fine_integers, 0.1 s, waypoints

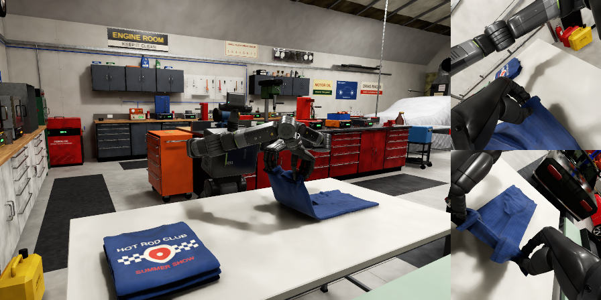R 597 11 998, 0 -10 -100, 0 100 -10, 3, tips 16 33 125, 21 52 126, 8 51 126, -13 49 122, -28 49 109. L 404 9 998, 0 -15 -99, 0 99 -15, 3, tips 15 -36 124, 24 -55 126, 4 -53 126, -13 -49 123, -27 -49 110. Base. Camera 1440 -761 1287, -88 45 -16, 46 89 1
59666,1115,99809,-53,-31355,1557,347,1596,3297,12489,2126,5162,12603,837,5127,12583,-1317,4928,12204,-2809,4853,10937,40441,889,99829,39,31315,-2362,306,1529,-3611,12438,2358,-5492,12569,411,-5341,12633,-1277,-4936,12273,-2714,-4880,10961,0,0,0

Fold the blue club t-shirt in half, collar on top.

59715,840,99816,-49,-31355,1569,0,1976,6974,10714,1927,3029,11601,506,3994,11965,-1269,4720,12112,-2796,4927,10936,40529,616,99828,17,31345,-2284,0,1962,-7149,10701,1916,-3513,11638,473,-4183,12010,-1270,-4712,12166,-2789,-4926,10960,0,491,1
